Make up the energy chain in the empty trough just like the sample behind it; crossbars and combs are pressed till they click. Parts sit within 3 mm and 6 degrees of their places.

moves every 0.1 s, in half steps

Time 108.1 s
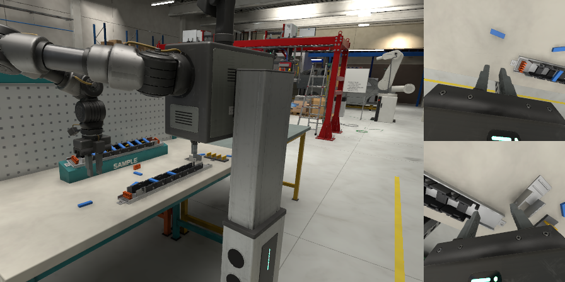C514 R480605600500600500488500599067e526502622 L402586469500600500556500583022e368489427

R496500566502574501500
R496502566500572500500
R496502566501570498500
R497504562501562498500e507502500
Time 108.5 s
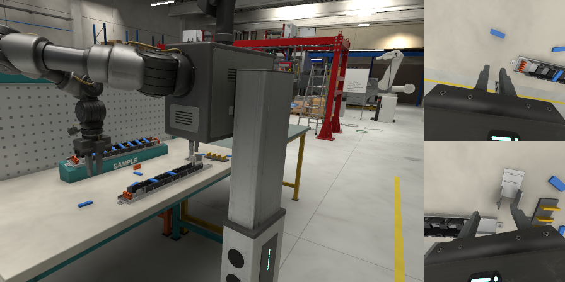C514 R479605613500600499536501593067e529503623 L402586469500600500556500583022e368489427

R497506557503554499500e503504499
R497510546502542501500e500508500
R499512532500530500500e498510499
R499510516500516500500
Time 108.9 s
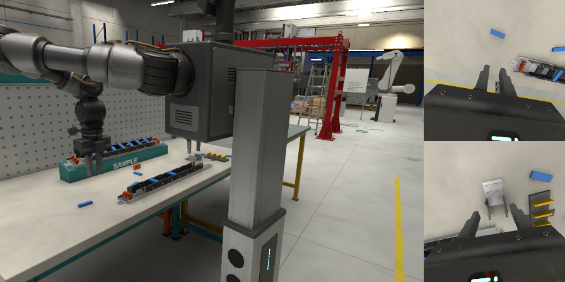C514 R478607622501600500562500579067e529505623 L402586469500600500556500583022e368489428

hold
hold
hold
hold
